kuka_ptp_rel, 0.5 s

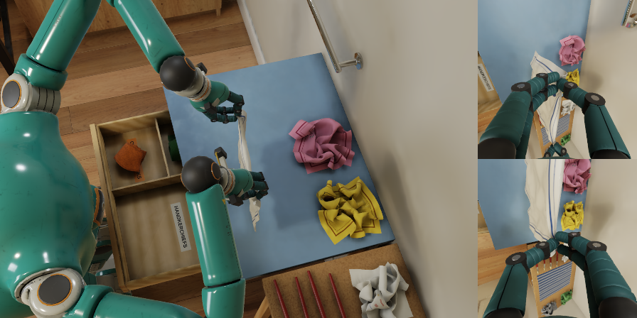R joints 116 59 -53 117 78 -101 76, 520 -96 1055, 53 5 -85, 85 6 53, 0, tips 0 -7 143, 12 5 145, -12 6 145. L joints 152 68 -102 118 -88 70 77, 527 112 1055, 53 -4 -85, 85 -5 53, 0, tips 0 7 147, 12 -5 147, -12 -5 148. Torso joints 389. Base. Camera 322 -480 2180, 15 38 -91, 96 -26 5

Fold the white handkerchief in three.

R: PTP_REL {A1 -0.07, A2 0.20, A3 0.10, A4 0.18, A5 0.07, A6 0.04, A7 0.01}
L: PTP_REL {A1 0.08, A2 -0.15, A3 0.03, A4 0.01, A5 0.03, A6 0.08, A7 0.14}
SET_base({forward -2.6, left -12.4, turn_left 0.00})
